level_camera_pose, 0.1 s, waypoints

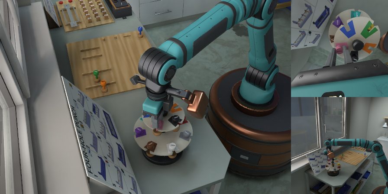R 22 745 648, 0 100 0, 43 0 90, 22. Camera 956, -2 70 71, 100 2 0
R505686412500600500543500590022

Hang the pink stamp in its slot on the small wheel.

R506687413501600500543500590000
